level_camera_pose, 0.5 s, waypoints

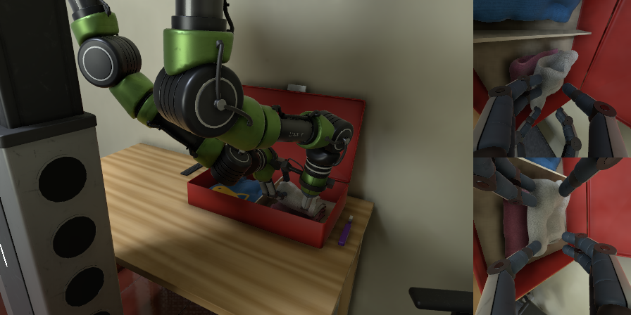R 206 427 780, 13 72 68, 38 -67 64, 32, tips 0 -26 146, 12 23 147, -12 23 147. L 137 426 822, 52 75 41, 39 -64 66, 31, tips 0 25 146, 12 -23 147, -12 -23 147. Base. Camera 527, 1 39 92, 100 -2 0
R551607445513572568538433564032t500500500i500500500m500500500 L534607455552575541539436566031t500500500i500500500m500500500 B500500500

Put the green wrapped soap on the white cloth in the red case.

R551606445513572568538433564042t500495500i500506500m500506500 L534606455551576540540437567042t500506500i500494499m500494500
